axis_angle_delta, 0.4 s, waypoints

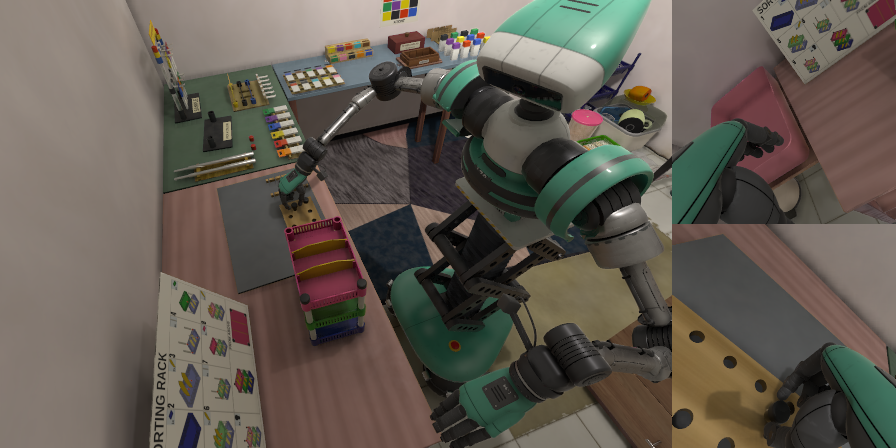R 550 -362 48, 1 0 -100, 100 8 1, 15, tips 15 25 125, 15 65 126, 6 44 72, -10 40 65, -22 39 58. L 426 418 236, 0 -1 -100, -100 1 0, 96, tips 15 12 123, 21 -106 124, 4 -106 125, -13 -107 122, -28 -104 102. Base. Camera 668 486 907, -20 -62 -76, -94 35 -4

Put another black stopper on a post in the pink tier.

right position: 0.0 0.0 -0.2; gripper: 1.5; thumb: 0.0 0.1 0.0; index: -0.1 0.2 0.0; middle: 0.0 0.0 0.1; ring: 0.0 0.0 0.1; little: 0.0 0.0 0.1
left position: 0.0 0.0 0.0
base: 0.0 0.0 0.0
